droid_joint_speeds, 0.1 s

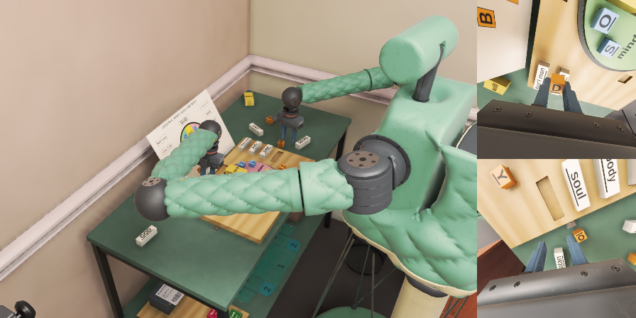R joints 53 62 -71 118 68 -85 -32, 635 -326 92, 0 0 -100, 100 -7 0, 40. L joints 78 36 -97 104 -105 90 -6, 721 126 107, -5 19 -98, -97 -25 0, 24. Torso joints 774. Base. Camera -178 1064 1236, 49 -61 -62, -79 -62 0

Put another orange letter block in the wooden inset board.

[-0.12, 0.38, 0.05, -0.04, 0.10, 0.24, -0.23, 0.63, -0.16, -0.25, 0.14, 0.13, 0.18, 0.11, 1.67, 1.00, -0.001, 0.000, 0.000, 0.00]
